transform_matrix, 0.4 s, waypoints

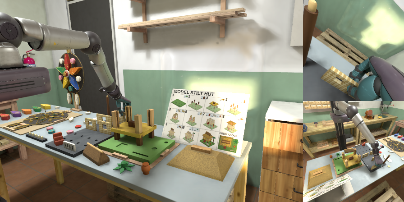R 756 158 64, 0 0 -100, 100 -3 0, 4, tips 15 36 124, 24 55 126, 6 55 125, -10 40 62, -21 40 56. Base. Camera -244 -718 455, 82 53 -23, 54 -84 -4
matrix: 0.029 1.000 0.004 0.756 1.000 -0.029 0.000 0.158 0.001 0.004 -1.000 0.064; gripper: 0.004; thumb: 0.015 0.036 0.124; index: 0.024 0.055 0.126; middle: 0.006 0.055 0.125; ring: -0.010 0.040 0.062; little: -0.021 0.040 0.056
base: 0.000 0.000 0.000

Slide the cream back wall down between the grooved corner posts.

matrix: 0.029 1.000 0.003 0.745 1.000 -0.029 0.000 0.140 0.000 0.002 -1.000 0.128; gripper: 0.000; thumb: 0.016 0.048 0.120; index: 0.022 0.047 0.123; middle: 0.005 0.050 0.123; ring: -0.010 0.041 0.057; little: -0.021 0.041 0.053
